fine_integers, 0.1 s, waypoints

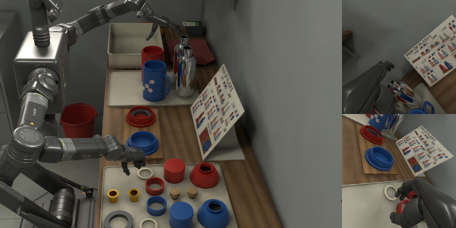R 348 -328 91, 6 5 -100, 71 70 8, 37, tips 15 21 124, 24 73 126, 6 72 126, -10 41 66, -21 39 60. L 514 285 370, 17 -2 -99, -98 8 -17, 96, tips 15 33 109, 21 -127 110, 3 -128 111, -13 -128 107, -30 -122 87. Base. Camera 341 -1527 1181, 10 82 -57, 99 -10 4
34828,-32833,9081,12060,28574,1055,3673,1527,2089,12447,2389,7278,12564,616,7245,12551,-999,4051,6624,-2092,3948,5977,51396,28479,36985,-20475,22231,-1931,9600,1486,3337,10877,2119,-12706,10976,342,-12762,11107,-1257,-12764,10690,-2959,-12183,8733,0,0,0

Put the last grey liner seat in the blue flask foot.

33248,-42967,8294,11312,29178,390,3682,1448,2005,12444,2379,7227,12560,613,7262,12557,-1014,4044,6460,-2092,3988,5917,51448,28508,36970,-20372,22322,-1931,9600,1525,3347,10949,2110,-12712,10924,348,-12741,11168,-1251,-12766,10685,-2975,-12252,8585,-61,-34,-1
